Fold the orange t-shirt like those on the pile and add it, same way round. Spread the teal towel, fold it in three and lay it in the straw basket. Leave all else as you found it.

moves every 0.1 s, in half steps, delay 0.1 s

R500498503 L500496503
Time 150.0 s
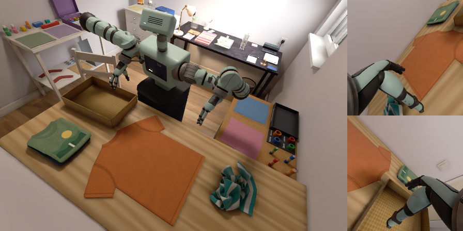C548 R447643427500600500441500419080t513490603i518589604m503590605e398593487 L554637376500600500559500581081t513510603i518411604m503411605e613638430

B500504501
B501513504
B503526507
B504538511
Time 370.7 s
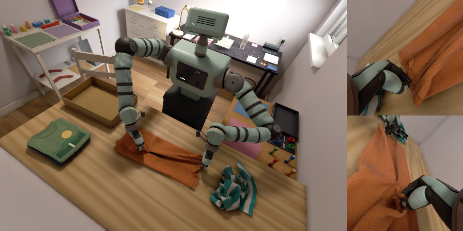C548 R480688359500600500552500414000t512536602i517546604m504546604e458591427 L562690343504599517518483597000t513462602i517456604m504454604e639646370

hold
R501492507 L501492504500502500500
R503488510500498500500 L503488510500504500500
R504486515500496500500 L504486515500506500500
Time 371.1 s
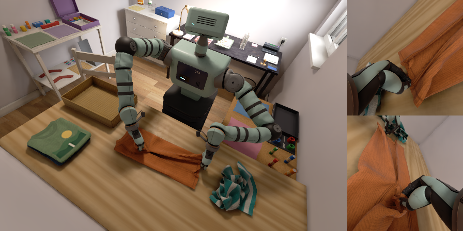C548 R480688359500600500552500414000t512536602i517546604m504546604e458590427 L562690343504598517519483597000t513462602i517456604m504454604e639646370

R505486519500496500500 L506486518500506500500
R506488518500496500500 L506488518500508500500
R506492518 L505492516500508500500e509504508
R506498518 L507498515498508501500
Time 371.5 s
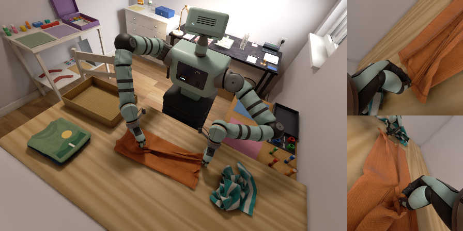C548 R481686362500600500554500416000t512536602i517546604m504546604e458588429 L563688346504599517524483596000t513462602i517456604m504454604e641643371

R506506518 L507504515496508501500
R505510516 L504506515496506501500
R503510513 L503508510497506500500
R503508510 L502506509498504501500
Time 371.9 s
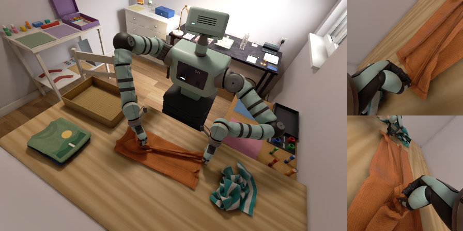C548 R483687366500600500555500416000t512536602i517546604m504546604e455589431 L565689349505599514530485594000t513462602i517456604m504454604e644645374

R503506508 L501504507498502501500t502489495
R502502506
hold
hold
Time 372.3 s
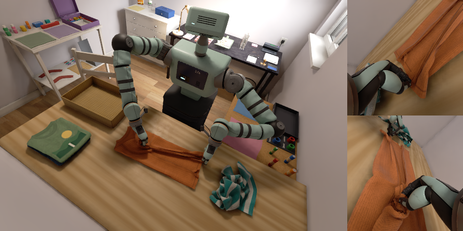C548 R483689367500600500555500416000t512536602i517546604m504546604e454590431 L565691350504599513531486594000t513462602i517456604m504454604e645646374

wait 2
Rt502511496i500491497 Lt501491496i500506497m500504499
Rt502509496i500492497m500498499 Lt501498500i500502499m500501500
Rt502507498i500494498 Lt500508502i500494501m500496501
Rt501500499i500499499m499502500 Lt500510502i500493501m500495501
Rt500493501i500505500m499505501 Lt500511502i500493501m500495501
Rt500491502i500506501m500505501 Lt500506501i500496501m500498500
Rt500491502i500506501m500504501
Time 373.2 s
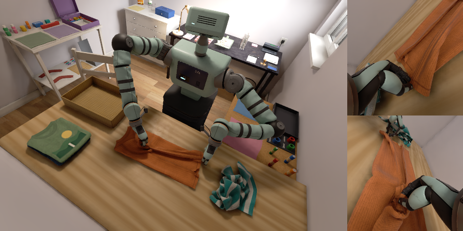C548 R483689367500600500555500416001t512534603i518547604m503548604e454589431 L565690350504599513531486594008t513470604i518450605m504449605e645645374

Rt500495501i500503501 Lm500499500
Rt500494500i500505500m500505500 Lt500503500i500497500m500496500
hold
Lt500503500
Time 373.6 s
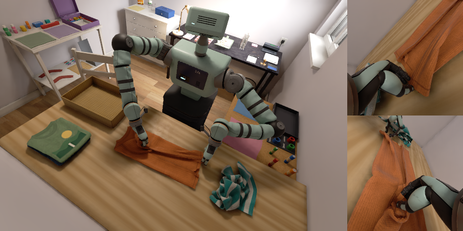C548 R483689367500600500555500416016t512525604i518554605m503554605e454589431 L565690350504599513531486594014t513474604i518447605m504447605e645645374

Rt500499500 Lt500501500i500499500m500499500
Rt501496500i500504500m500504500 Lt500504500i500497500m500497500
hold
Lt500503500
Lt500501500
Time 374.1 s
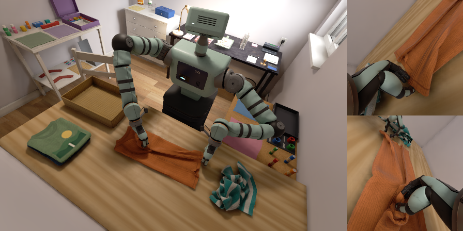C548 R483689367500600500555500416025t513521604i518558605m504558605e454589431 L565690350504599513531486594022t513478604i518444605m504443605e645645374

Rt500498500i500502500m500502500 Lt500502500i500498500m500499500
Lm500499500
Lt500501500i500499500
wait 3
R500488503499502498500t500498500m500501500 L500488503496506501500t500501500i500499500m500499500
R498476504499508498500t500497500i500502500m500502500 L501476504494512502500t500503500i500497500m500497500
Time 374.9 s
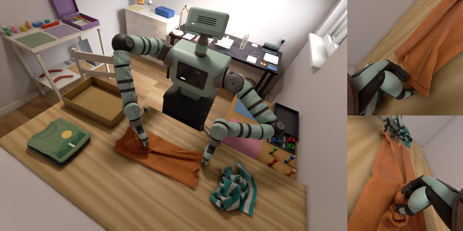C548 R483689367500600500554500416030t513519604i518561605m503561605e454589431 L565690350504599513532487594026t512480604i518441605m503441605e645645374

R499466506500512500500 L502468506491518505500t500506500i500495500m500494500
R502462506500516500500i500502500m500502500 L502464506486522505500t500503500i500498500m500497500
R502464506500522500500 L503474508488522507500t500506500i500495500m500495500
R502472506500524500500t500498500i500501500m500502500 L503488508489518506500t500502500i500498500m500498500
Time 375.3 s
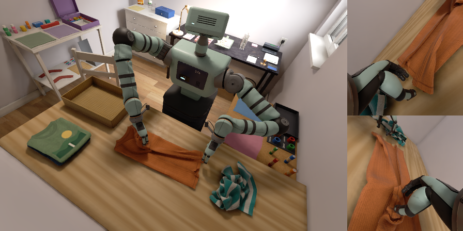C548 R483682367500600500545500411034t513516604i518563605m503563605e455584433 L565684350502600504546495589034t512484604i518437606m503437605e649641376

R499478506500526500500i500501500 L501494507491516505500t500505500i500495500m500495500
R499480506500530500500i500502500 L497494510494514505500t500502500i500498500m500498500
R501482507500530500500 L497496510494512505500t501505500i500495500m500496500
R501482507500530500500t500498500m500501500 L499496511492512506500t501502500i500498500m500498500
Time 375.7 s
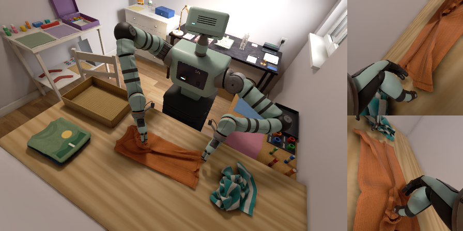C548 R484677368500600500525500403037t513515604i518564605m503565605e457579435 L565683351498600498556503583042t512488604i518433606m503433605e653640380

R501482507500530500500e518482501 L497496515492514506500t500504500i500496500m500496500
R502484509500528500500i500501500m500501500 L495496516492514506500t500502500i500498500m500498500
R500486510498528501500 L495496516493512508500t500504500i500496500m500496500
R500488510500530500500t500499500i500502500m500501500e500498503 L495496516492512506500t500502500i500498500m500498500
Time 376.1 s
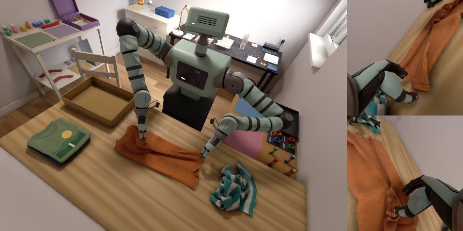C548 R484674369500600500502500400040t512513604i518565605m503566605e460575436 L564683354493599492564510576049t513491604i518430606m503430605e656639383

R499490508500530500500e494504502 L494496518494514505500t500504500i500496500m500496500
R499492508500528500500t500498500m500502500e494506499 L492498519494514505500i500498500m500498500
R499492508500526500500e492508499 L492498519494512505500t500504500i500497500m500497500e506528518
R500494510500522500500e490510497 L491498517494510505500e504558525
